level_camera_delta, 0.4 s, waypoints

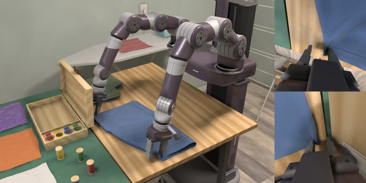R -265 779 1212, -30 94 -18, -81 -35 -47, 41. L 41 781 892, -20 97 -11, 84 23 49, 56. Base. Camera 1615, -2 48 88, 100 4 0

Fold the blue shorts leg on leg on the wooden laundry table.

R506479502 L500482500500500500499
